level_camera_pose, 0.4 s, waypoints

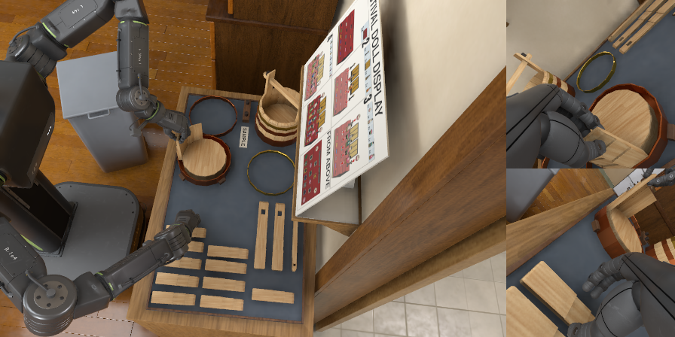R -120 1144 386, 16 99 -1, 4 0 100, 38, tips 13 14 105, 20 65 105, 5 65 105, -8 34 56, -18 32 50. L -157 1036 632, 3 100 3, -100 3 5, 3, tips 13 -30 104, 20 -45 105, 5 -45 105, -9 -36 47, -18 -35 43. Base. Camera 1183, 6 89 46, 100 -6 0
R470786346516599499504500600038t500500500i500500500m500500500r500500500l500500500 L461759408503600503400503505003t500500500i500500500m500500500r500500500l500500500 B500500500

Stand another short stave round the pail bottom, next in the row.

R470789347515599499503501600036t500502500i500498500m500498500 L461764408503600503400503505000t501490497i499506498m500505497
